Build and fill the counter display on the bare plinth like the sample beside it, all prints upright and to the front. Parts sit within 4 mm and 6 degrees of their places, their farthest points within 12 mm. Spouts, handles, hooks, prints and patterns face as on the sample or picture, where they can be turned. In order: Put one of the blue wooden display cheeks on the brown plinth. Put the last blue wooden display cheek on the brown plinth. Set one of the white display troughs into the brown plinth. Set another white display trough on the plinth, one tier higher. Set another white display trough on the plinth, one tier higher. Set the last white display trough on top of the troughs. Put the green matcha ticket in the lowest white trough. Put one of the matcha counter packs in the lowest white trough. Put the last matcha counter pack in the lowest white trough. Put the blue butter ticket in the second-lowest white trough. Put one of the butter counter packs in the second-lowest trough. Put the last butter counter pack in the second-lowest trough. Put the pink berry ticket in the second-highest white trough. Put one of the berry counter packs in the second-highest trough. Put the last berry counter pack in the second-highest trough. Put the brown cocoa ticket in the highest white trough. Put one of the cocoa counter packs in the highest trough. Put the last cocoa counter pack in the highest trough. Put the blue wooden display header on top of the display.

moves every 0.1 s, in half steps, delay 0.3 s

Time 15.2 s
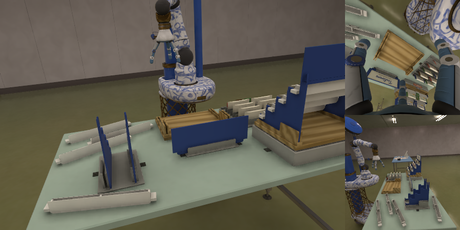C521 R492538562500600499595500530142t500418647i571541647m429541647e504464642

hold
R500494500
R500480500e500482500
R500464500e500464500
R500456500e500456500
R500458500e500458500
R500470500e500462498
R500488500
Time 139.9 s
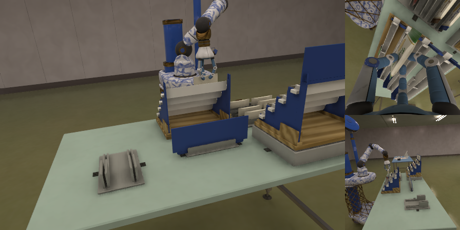C521 R536563548504599491526490404026t500481647i518511647m481512648e571473622

R394520500498500502500e451494442
R402530499e451500440
R414544500e454510437
R437562499e464520441
R464570498e474526447
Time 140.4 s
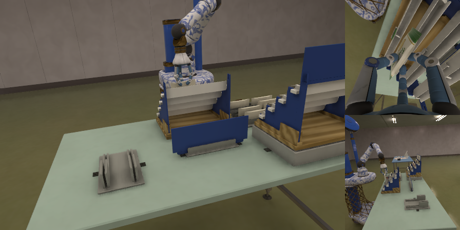C521 R507569548504599489526489404026t500481647i518511647m481512648e558471606

R484560501e488522461
R496540501e495516476
R500520502
hold
R500500500
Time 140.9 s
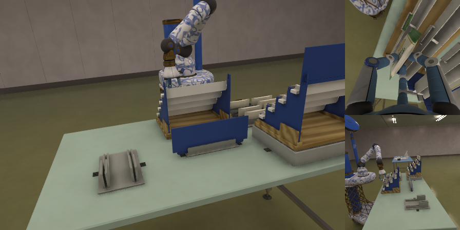C521 R498585548503599489526489404026t500481647i518511647m481512648e551477593

hold
R500500498
R501502494500502502500
R500504490501502504500
R500508492501502504500
R500514498
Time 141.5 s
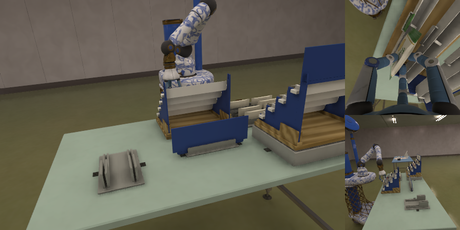C521 R497586547502599489526489404026t500481647i518511647m481512648e552478592

R500520500
R500522500
R500524500
R500524502
R500520502
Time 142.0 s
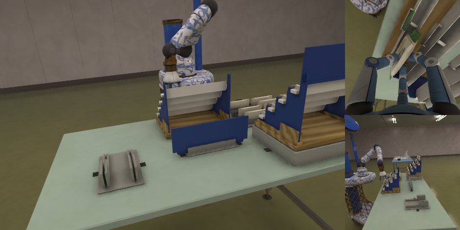C521 R497590546500599490525490404026t500481647i518511647m481512648e552480590

R500514500
hold
hold
hold
Rt500497499i503502500m497502500
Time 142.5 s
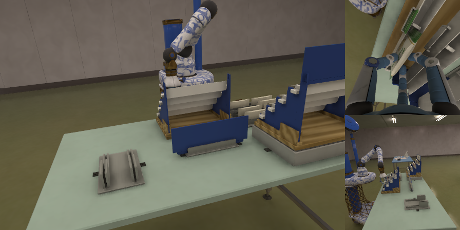C521 R497595546500599490525490404026t500481647i518511647m481512648e551482587

hold
Rt500497499
Rt500496499i503502500m497502500
Rt500494501i503502500m498501500
Ri503501499m497501499
hold
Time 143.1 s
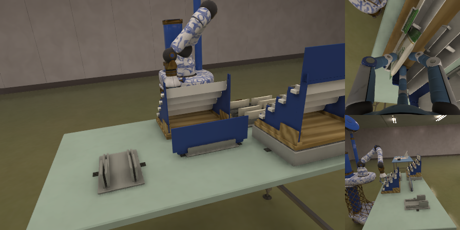C521 R497595546500599489525490404033t500477646i521513647m479514648e551482587

Rm498500499
Ri501501500m499500499
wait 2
R500484500t500498500i502501500m499501500e507498506
R500464500e509490516
R500442500t500499500e508476530
R500426500m499500500e506470538
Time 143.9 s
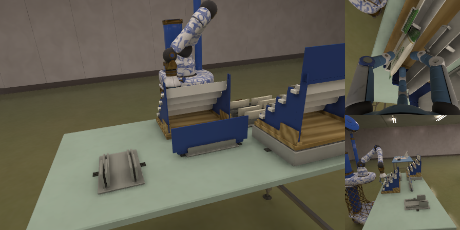C521 R497595546500599489525490404040t500472647i524514647m476514647e552482588

R500416500e507468542
R504412499502500500500e509470545
R515410497e512472548
R530412494e518478549
R553426493e528486549
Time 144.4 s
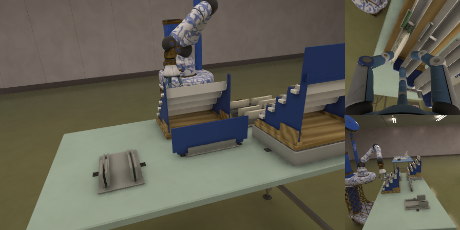C521 R498576546500599489525489404043t500470647i526515647m474515647e554474598

R576442490e539494549
R593466487e544506542
R603488487e545514536
R607500486502498498500e546518532
R609504489e543522528
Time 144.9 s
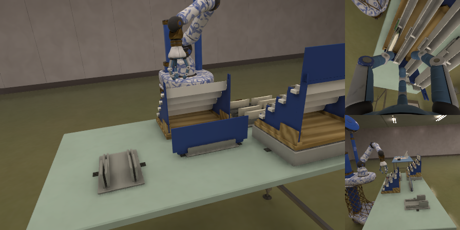C521 R511556545500599490525490404043t500471647i526515647m474515647e563471612

R609506487e539524527
R607506486500500498500e536524522
R607506488e535524518
R607506486e532526515
R607506486e528528510
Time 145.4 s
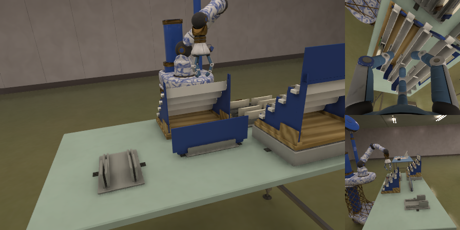C521 R541557541500600491526491404043t500471647i526515647m474515647e575478620

R607506486500500498500e527528506
R607508486e524530501
R607508486500498498500e523532499
R607506486e522532492
R607504486e519532488
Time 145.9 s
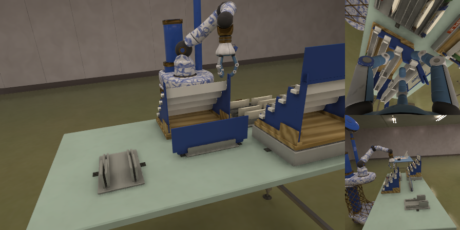C521 R571558538500600492526492404043t500471647i526515647m474515647e583486623

R609506487e516534481
R608506484501500496500e514538474
R606506484
R608508484
R606512484500498498500
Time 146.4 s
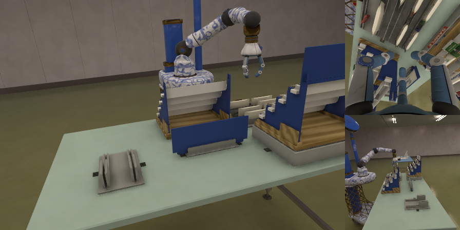C521 R601560535500600493526493404043t500471647i526515647m474515647e589496619

R600520483
R585542486
R566562490
R541578492
R520586492e508552491
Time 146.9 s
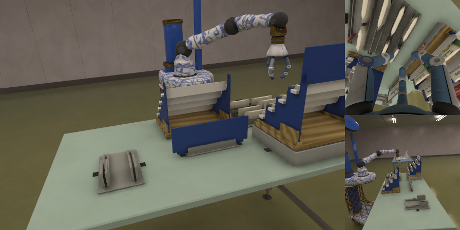C521 R630565532500600494527494404043t500471647i526515647m474515647e589510604

R507586495
R501580496
R498560498
R500542500
R500522500
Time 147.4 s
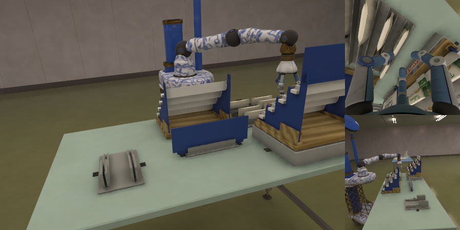C521 R638587531501600494527494404043t500471647i526515647m474515647e590523601

hold
hold
hold
hold
hold
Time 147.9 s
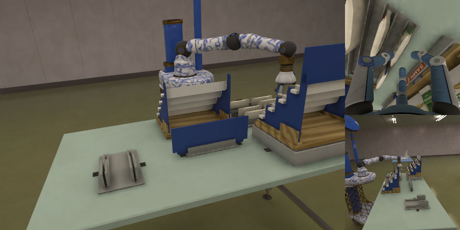C521 R638595531502600494527494404043t500471647i526515647m474515647e591526601

R500508502
R501520504500502500500
R503530505
R502534502
R500530502
R500522502
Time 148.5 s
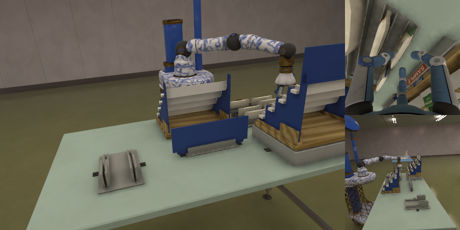C521 R638599531502600494526494404043t500471647i526515647m474515647e591527602

R500512500
hold
hold
hold
Rt500504501i497498501m503498501
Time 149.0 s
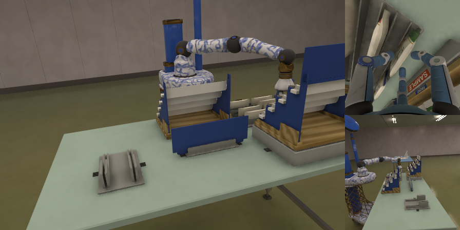C521 R638604531502600494526493404043t500471647i526515647m474515647e592530602

hold
Rt500505501
Rt500506499i497498500m503498500
Rt500506499i496498500m504498500
Rt500505499i496498500m504498500
Ri496498500m504498500
Rt500503499i496497499m505497499
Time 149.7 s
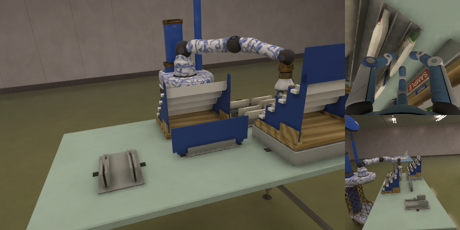C521 R638604531502600494526493404034t500477647i522513648m478513648e592530602

Rt500504499i496496499m505496498
Rt500506498i496496499
Rt500507498i497497499
Rt500508497m502497499
R500496500t500508496i498497499
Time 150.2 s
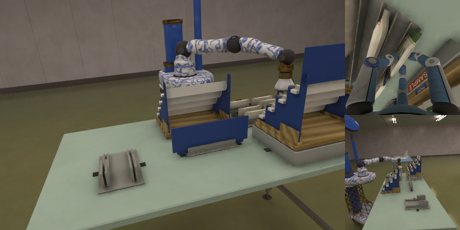C521 R638604531502600494526493404027t500480647i519511648m482511648e592530602

R500484500
R500468500
R498446502e502476509
R493428503
R483418504
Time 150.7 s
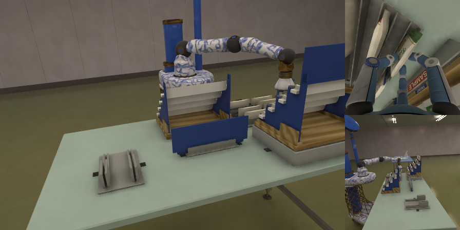C521 R639602531502600494526494404026t500481646i519512648m481512648e592528602

R468418507
R450424514
R433432518e505438554
R418448521
R409460523500500502500
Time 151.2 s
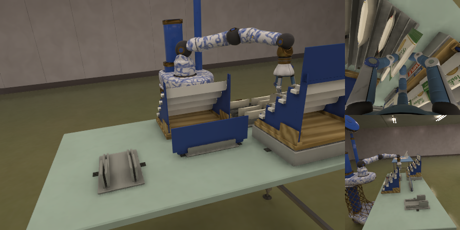C521 R633582533502600493526493404026t500481646i519512648m482512648e592513609

R403464524
R400466526500500502500e488450545
R400468526500500502500e488456538
R403466524e483454533
R401466524500500502500e478454526
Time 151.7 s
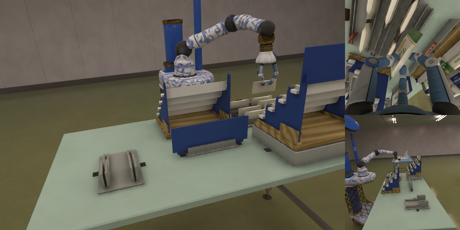C521 R610569538503600493526492404026t500481646i519512648m482512648e591497624

R401468524e475456523
R401466524e473458521
R403466524e472460516
R403466524500500502500e470462516
R401466522e468464514
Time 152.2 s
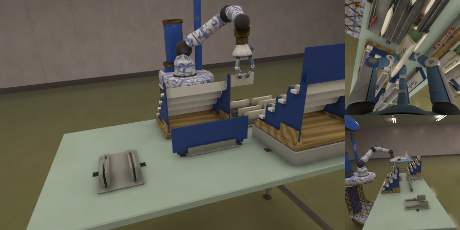C521 R583560545503600492526491404026t500481646i519512648m482512648e584484631

R401466522e467464509
R401468524500500502500e466466507
R401472524
R403482522
R416514519
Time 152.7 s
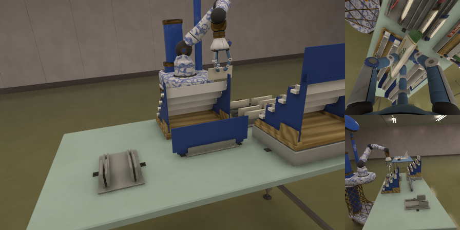C521 R556551551504600491526490404026t500481646i519512648m482512648e574473635

R434546514
R457568509e498502473
R481580504e509510469
R496584501498500502500e508514465
R498584500e506516462
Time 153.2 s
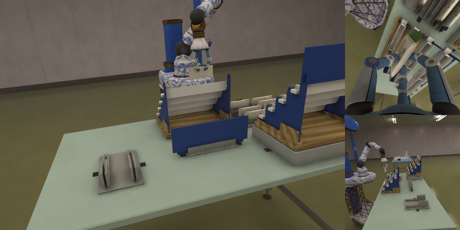C521 R534555557504600491526490404026t500481646i519512648m481512648e567468630

R498580500e507518459
R500574500
R502558502
R500538502500500500500
R500518500
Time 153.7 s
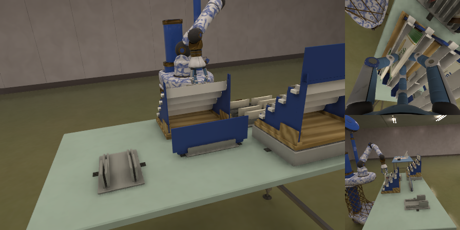C521 R533578557503599490526490404026t500481646i519512648m482512648e569473619

hold
hold
hold
R498502498496500499500
R499504496494500499500
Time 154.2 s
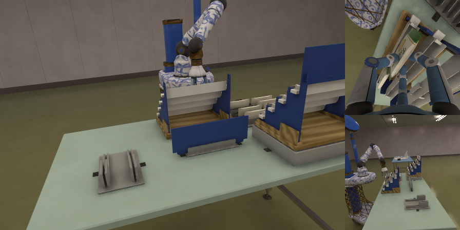C521 R533586557503599490526490404026t500481646i519512648m482512648e569474616

R498510498
R500516500498500498500
R500520500
R498522500
R500524500
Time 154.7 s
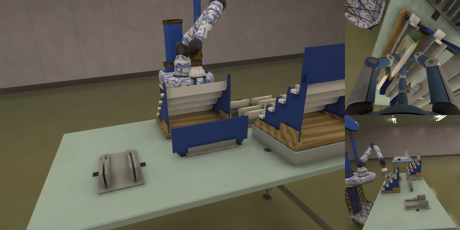C521 R533588556504599488526487404026t500481646i519512648m482512648e568474614

R500524500e508516483
R500520500
R500516500
hold
R500502500
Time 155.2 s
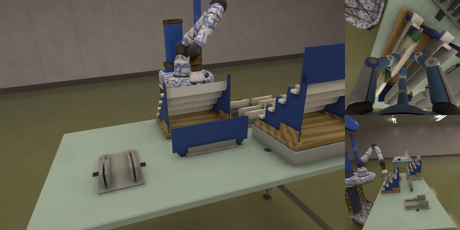C521 R533594556504599487526487404026t500481646i519512648m482512648e569477610

hold
hold
Rt500497499i504502500m497502500
Ri503502500
Rt500497499
Rt500496499i503502500m497501500
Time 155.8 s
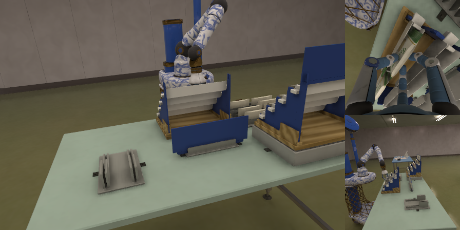C521 R533595556504599487526487404026t500481646i519512648m481512648e569478609

Rt500493501i502501500m497501500
Ri502500499m497501499
Ri502500499
hold
hold
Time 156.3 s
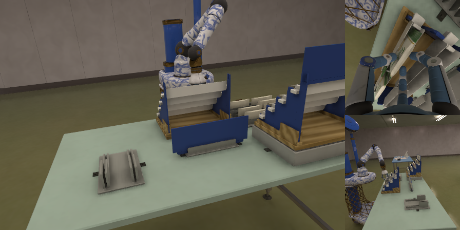C521 R533595556504599487526487404037t500474645i523514648m477514648e569478609

hold
R500484500t500502501i496498500m503498500
R500466500500498500500t500507501i495497500m505496500
R503444503500496500500t500504500i495497499
R511430504500490502500t500506500i495497500m505497500e494470556
R530438511502470502500t500503499i497498499m503498499e498474559
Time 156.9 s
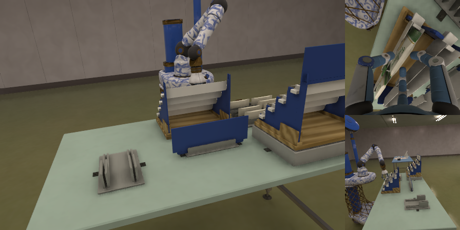C521 R533593556504599487526487404038t500473647i523513647m477514647e568476612

R552458515503450503500t500506498i493496497m506496497
R562482517503440503500t500501500i499499500m501499500
R565500522503436503500t500503499i496497498m504497498
R567508523503436503500t500500501i502501501m499501501e500496520
R567510521503438503500t500502499i498499499m502499499e507500516
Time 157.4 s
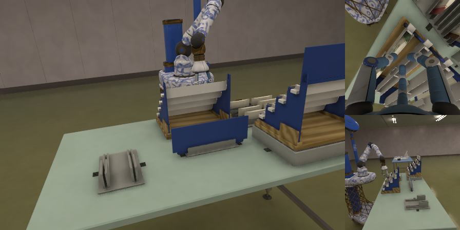C521 R541579559506599490552488415021t500481646i516509645m484509645e566468626

R565512520503436503500t500499501i502501502m499501502e503500513
R565510522503436503500i501501501m499501501e502500511
R565510522503438503500t500499501e506500511
R565510522502438502500e508502510
R565510520499436504500
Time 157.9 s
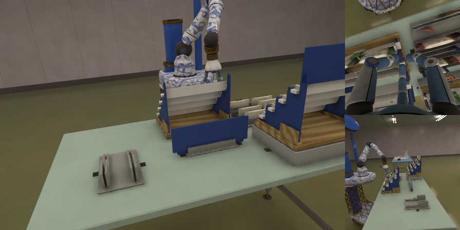C521 R559581565506600497592493460020t500482646i516509646m484509646e567468630

R565510520499436504500
R565510520499438504500
R565510520500438502500e512508513
R565510522498438502500e514510513
R565510522497438503500e514510511
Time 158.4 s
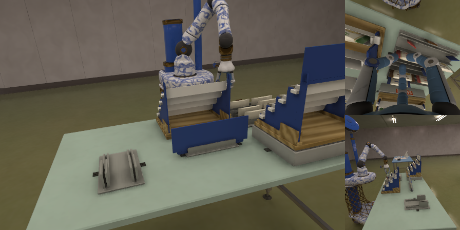C521 R577584572502600500598498520022t500481647i516509646m484510647e569469634

R563510522497438503500e514510509
R563512520497436503500e515512507
R565510520498438502500e515512505
R565510522498438502500e513512507
R563510522496438499500e511510504
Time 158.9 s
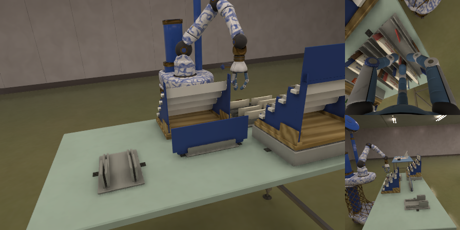C521 R595587578499600498570502572022t500481647i516509646m484510647e574472637

R563510522496436499500e511510504
R565510522496438499500e512512503
R565510520496438499500e512512501
R563510520496438499500e513512499
R561512521496438499500e513514497
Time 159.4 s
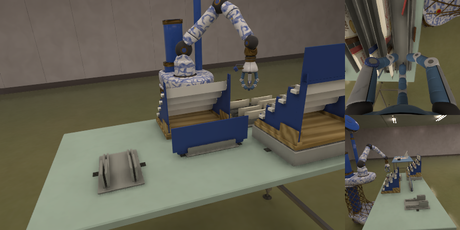C521 R613590584500600494516506599022t500481647i516509646m484510647e578476638

R559514521496442499500e512514490
R550518517497450497500e509510479
R531526509498470498500e506510473
R514528503498488498500e505510475
R504518501500496498500e501506484
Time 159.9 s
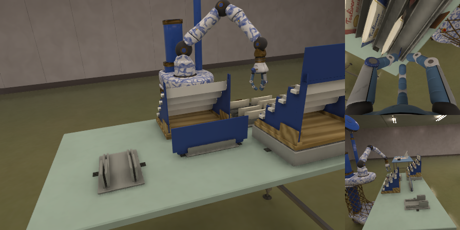C521 R631594589504599491460510591022t500481647i516509646m484510647e582480636

R500506502e499502494
R498500502500500500500
hold
R500502500
R500508500503500503500
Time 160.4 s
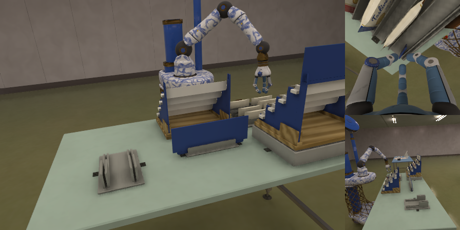C521 R634599590506599491451511586022t500481647i516509646m484510647e582481633

R500518500507500504500e505512475
R502530498507500504500e509518467
R502538498505500503500e514526472
R502534498
R501526494
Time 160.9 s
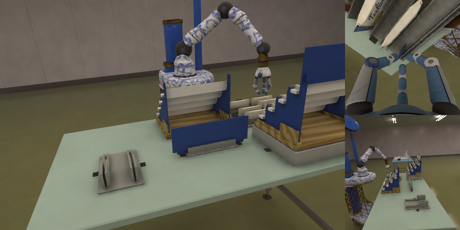C521 R634601591504600493450508586022t500481647i516509646m484510647e583483630

R501512494
hold
hold
R500500502t500503501i497498500m503498500
Rt500505499
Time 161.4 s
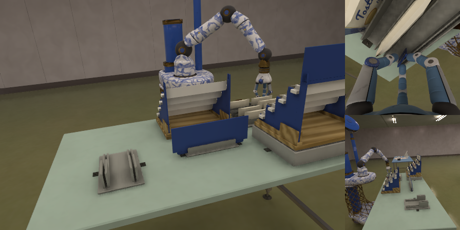C521 R634608589502600495450505587022t500481647i516509646m484510647e586488626

Rt500506499
Rt500507498
Rt500506498
Rt500506498
Rt500506498
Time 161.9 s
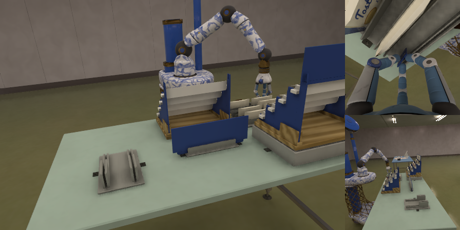C521 R634608590503600495450505587013t500487646i513508646m486508647e586488626

Rt500505499
Rm500499500
Ri500498500m500498500
Ri500497500m500496500
Ri500496500
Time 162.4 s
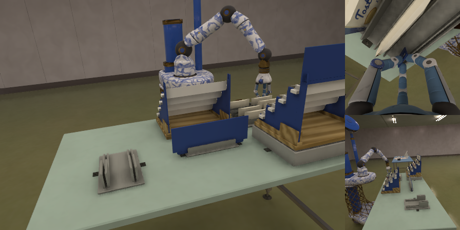C521 R634608590503600495450505587011t500492645i513509647m487509647e586488626

R500496500i500495500m501495499
R500484500
R498466498500502500500
R489442496500508500500
R475428491502520500500
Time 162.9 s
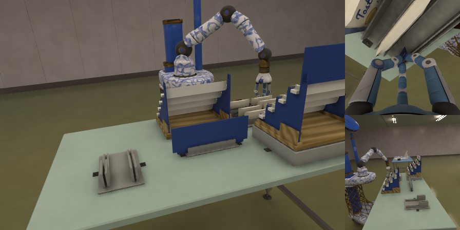C521 R634607590503600495450505587011t500491646i514507648m487507647e585487626

R455436482502538500500e464456515
R434452476502554500500e466460515
R424466471502562500500
R420476471502564502500
R421482469502564502500
